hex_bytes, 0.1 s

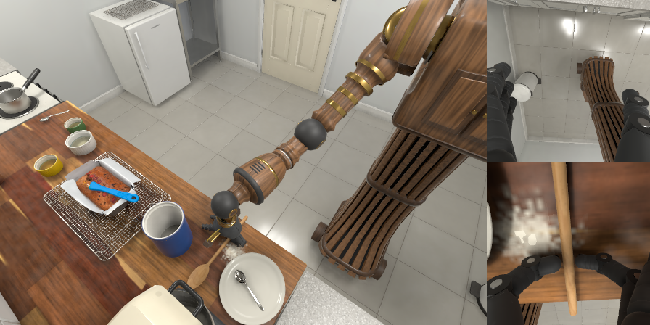R -63 834 338, 0 100 0, -80 0 60, 14, tips 0 -18 129, 23 100 131, 0 15 131, -23 100 132. L 696 438 29, 0 100 0, -80 0 60, 126, tips 0 76 145, 23 -74 147, 0 -74 147, -23 -74 147. Camera 835, -1 78 63, 100 2 0

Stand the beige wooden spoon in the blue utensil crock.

800800800800800800F1B80081A8038008008008007EE801800800800800800800800800800000800800800800800800800800800800800800
